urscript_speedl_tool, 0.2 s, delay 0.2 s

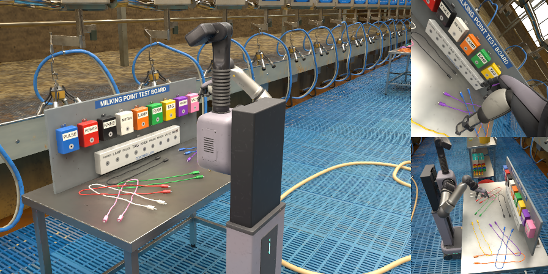R 6 410 1886, 0 100 0, -82 0 58, 61, tips 13 -11 103, 13 89 104, 5 37 63, -9 34 56. Base. Camera 1530, 0 30 95, 100 0 0

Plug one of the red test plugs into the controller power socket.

speedl(in_tool([0.021, 0.012, 0.002, 0.07, 0.15, 0.16]), a=5)
rq_move(63)
set_thumb([0.000, 0.000, 0.000])
set_index([0.000, 0.000, 0.000])
set_middle([0.000, 0.000, 0.000])
set_ring([0.000, 0.000, 0.000])
set_base([0.000, 0.000, 0.00])
